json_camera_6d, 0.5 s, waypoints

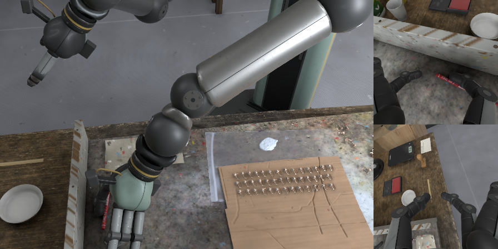R -308 -103 777, -66 60 45, -1 -61 79, 21, tips 0 -20 145, 23 102 129, 0 18 147, -23 103 129. L -160 195 718, -55 77 33, -39 -59 71, 52, tips 0 36 132, 23 -103 129, 0 -34 134, -23 -103 129. Camera 716, 0 -66 -75
{"right": {"position": [-0.308, -0.103, 0.777], "rotation": [-0.748, -0.520, -0.413, -0.011, -0.611, 0.791], "gripper": 0.021, "thumb": [0.000, -0.020, 0.145], "index": [0.023, 0.102, 0.129], "middle": [0.000, 0.018, 0.147], "ring": [-0.023, 0.103, 0.129]}, "left": {"position": [-0.160, 0.195, 0.718], "rotation": [-0.741, -0.257, -0.621, -0.392, -0.586, 0.710], "gripper": 0.052, "thumb": [0.000, 0.036, 0.132], "index": [0.023, -0.103, 0.129], "middle": [0.000, -0.034, 0.134], "ring": [-0.023, -0.103, 0.129]}}

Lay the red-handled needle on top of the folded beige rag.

{"right": {"position": [-0.308, -0.103, 0.777], "rotation": [-0.748, -0.520, -0.413, -0.011, -0.612, 0.791], "gripper": 0.021, "thumb": [0.000, -0.020, 0.145], "index": [0.023, 0.102, 0.130], "middle": [0.000, 0.019, 0.147], "ring": [-0.023, 0.103, 0.129]}, "left": {"position": [-0.089, 0.177, 0.732], "rotation": [-0.750, 0.074, -0.658, -0.609, -0.466, 0.642], "gripper": 0.052, "thumb": [0.000, 0.036, 0.133], "index": [0.023, -0.103, 0.129], "middle": [0.000, -0.034, 0.134], "ring": [-0.023, -0.103, 0.129]}}
